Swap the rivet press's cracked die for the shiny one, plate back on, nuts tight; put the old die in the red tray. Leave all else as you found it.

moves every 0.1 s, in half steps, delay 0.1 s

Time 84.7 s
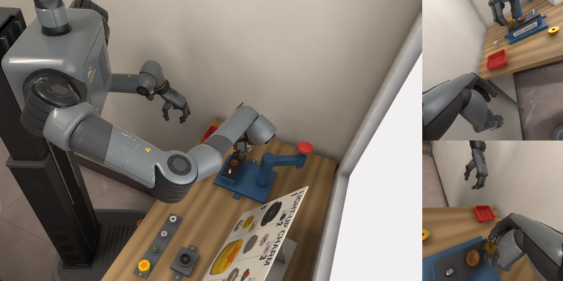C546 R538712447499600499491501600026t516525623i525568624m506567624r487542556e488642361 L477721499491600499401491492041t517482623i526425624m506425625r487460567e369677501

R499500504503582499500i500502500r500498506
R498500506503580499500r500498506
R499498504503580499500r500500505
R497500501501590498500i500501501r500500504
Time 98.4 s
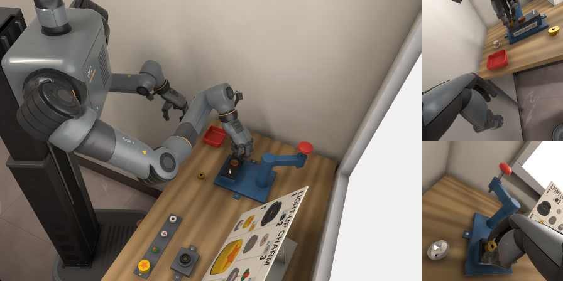C546 R538714448500600500570500429020t517527623i525564625m506565625r487540566e474669387 L477721499491600499401491491041t517482623i526425624m506425625r487460567e369677501

R496500499500382500500t502526491i499489497m500487495
R497500497500378500500i499488496r500500497
R499500497502378501500m500487494r500500497e506450398
R499500497502380501500
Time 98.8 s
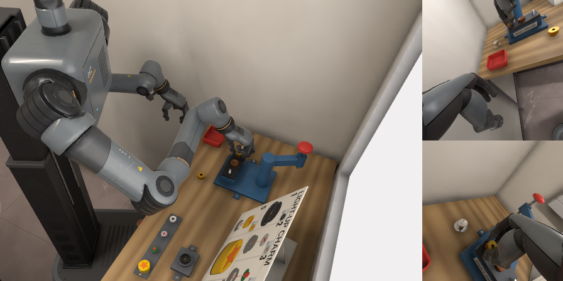C546 R538714448500600499600500505016t518530623i525563624m506564624r487540563e476665364 L477721499491600499401491491041t517482623i526425624m506425625r487460567e369677501

R499500497502382501500m500486494r500500497
R499498497502396501500
R501498498502412501500
R501500498499420502500r500501498
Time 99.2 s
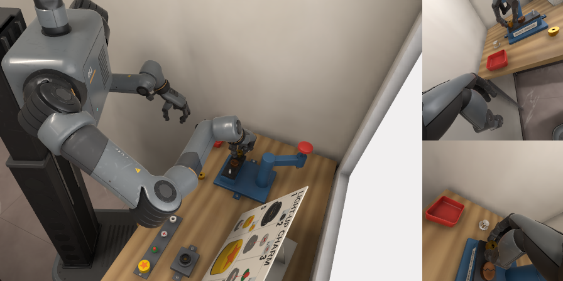C546 R537714448500600499563500578016t517531623i525563624m506564624r487541560e480650351 L477721499491600499401491491041t517482623i526425624m506425625r487460567e369677501

R501500496499422502500
R503500497499422502500
R503500499500420500500r500501498
R503498499500410500500
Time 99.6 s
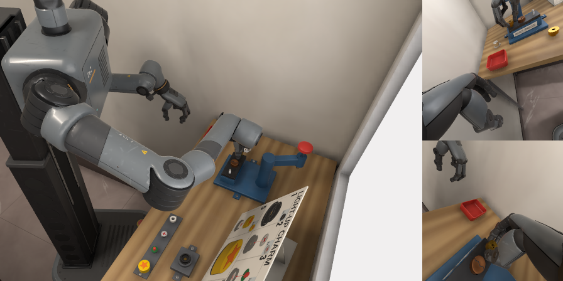C546 R538714447500600499509501600016t517530623i525563624m506564624r487541558e487639355 L477721499491600499401491491041t517482623i526425624m506425625r487460567e369677501

R504498501499398502500
R502498501499422502500
R499498502499466502500
R499498502
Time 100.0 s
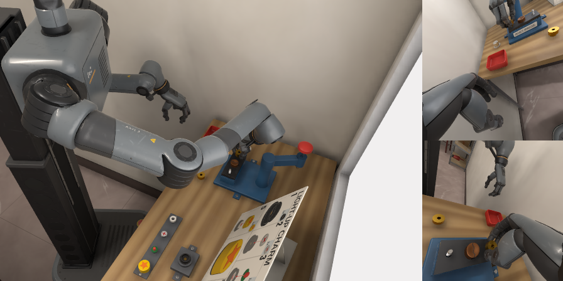C546 R538714447500600500448500585016t518530623i525563624m506564624r486542556e491642371 L477721499491600499401491491041t517482623i526425624m506425625r487460567e369677501

R499498502500500500500
Rt500519494i499491498m500489496r500501500
Rt500509498i500496499m500495498
R502496501t500499500i500501500m500501500r500499500
R502492501r500499500
